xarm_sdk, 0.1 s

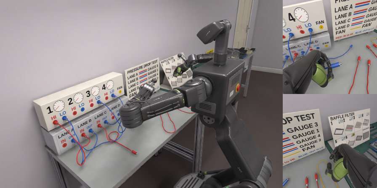R 491 -304 189, 35 46 -81, 71 -69 -9, 4, tips 17 33 107, 18 61 108, 6 43 74, -10 40 66, -22 39 59. L 401 156 140, -5 -44 -90, -99 -8 9, 0, tips 17 -38 106, 20 -54 107, 7 -45 63, -10 -43 56, -22 -42 51. Base. Camera -333 972 738, 62 -66 -42, -74 -66 -6
right.set_servo_cartesian([491.3, -303.8, 188.9, -173.6, -35.0, 42.2])
right.set_gripper_position(38)
right.move_thumb(17.4, 32.9, 106.7)
right.move_index(18.1, 61.4, 108.4)
right.move_middle(6.2, 43.0, 74.4)
right.move_ring(-9.7, 39.9, 65.8)
right.move_little(-21.5, 39.0, 59.3)
left.set_servo_cartesian([400.9, 156.4, 139.7, 174.2, -25.9, -82.7])
left.set_gripper_position(0)
left.move_thumb(17.3, -37.8, 105.9)
left.move_index(19.7, -53.6, 107.5)
left.move_middle(6.7, -45.1, 62.5)
left.move_ring(-9.8, -42.7, 55.9)
left.move_little(-21.9, -41.7, 51.1)
base.move(0.0, 0.0, 0.0)

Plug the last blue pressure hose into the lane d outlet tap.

right.set_servo_cartesian([491.5, -304.0, 188.5, -173.5, -35.0, 42.2])
right.set_gripper_position(39)
right.move_thumb(17.3, 32.7, 106.7)
right.move_index(18.0, 61.3, 108.4)
right.move_middle(6.1, 43.1, 74.6)
right.move_ring(-9.8, 39.9, 65.8)
right.move_little(-21.4, 39.0, 59.1)
left.set_servo_cartesian([422.2, 150.0, 126.7, 172.9, -26.0, -64.2])
left.move_thumb(19.7, -50.6, 99.0)
left.move_index(21.6, -42.8, 100.5)
left.move_middle(6.7, -44.4, 63.3)
left.move_ring(-10.7, -42.6, 55.9)
left.move_little(-21.6, -41.7, 51.1)
base.move(0.0, -0.1, 0.0)
